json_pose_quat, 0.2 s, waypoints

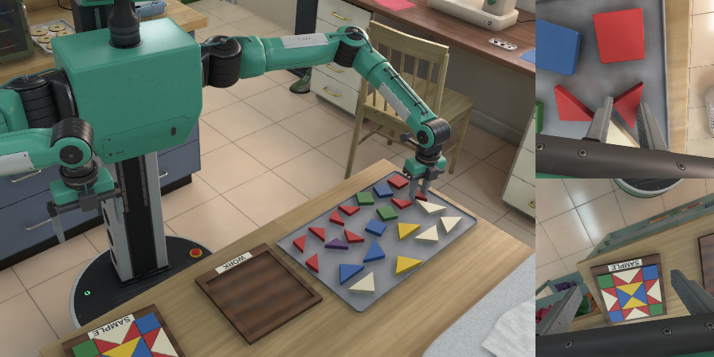R 443 -233 1042, 0 0 -100, 0 100 0, 110. L 479 686 804, 0 0 -100, 14 99 0, 30. Base. Camera 1350 -375 1853, -67 41 -62, 50 86 4
{"right": {"position": [0.443, -0.233, 1.042], "rotation": [0.001, 0.000, -1.000, 0.000], "gripper": 0.110}, "left": {"position": [0.479, 0.686, 0.804], "rotation": [0.002, 0.070, 0.998, 0.001], "gripper": 0.030}, "base": [0.000, 0.000, 0.000]}

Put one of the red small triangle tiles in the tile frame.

{"left": {"position": [0.480, 0.687, 0.808], "rotation": [0.000, 0.075, 0.997, 0.000], "gripper": 0.025}}
